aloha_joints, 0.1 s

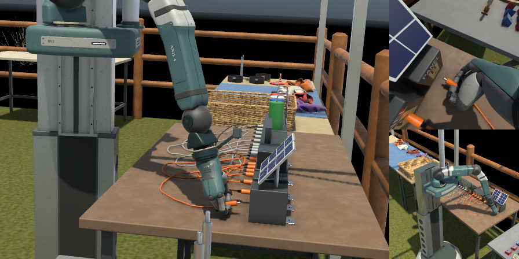R joints -50 81 79 -1 73, 404 471 17, -37 46 -81, 86 -16 -48, 0, tips 18 36 105, 19 56 107, 7 45 63. Torso joints 878. Base. Camera 1744 332 498, -98 3 -21, 2 100 4
[-0.876, 1.417, 1.385, -0.021, 1.276, 0.00, 0.018, 0.036, 0.105, 0.019, 0.056, 0.107, 0.007, 0.045, 0.063, 0.878, 0.000, 0.000, 0.000]

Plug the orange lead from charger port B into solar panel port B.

[-0.880, 1.422, 1.368, -0.010, 1.279, 0.00, 0.021, 0.056, 0.093, 0.024, 0.035, 0.092, 0.007, 0.045, 0.063, 0.878, 0.000, 0.000, 0.000]
